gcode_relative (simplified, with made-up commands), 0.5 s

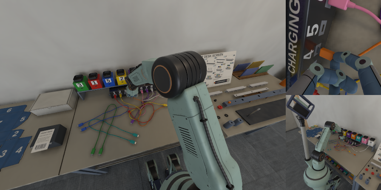R 591 155 53, 37 4 -93, -91 21 -36, 14, tips 0 28 102, 8 4 146, -5 6 145. Base. Camera 59 192 644, 64 -16 -75, -24 -97 0

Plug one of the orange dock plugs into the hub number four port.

G91 G1 X5.8 Y0.8 Z0.3 A0.0 B0.0 C0.0 S0.9
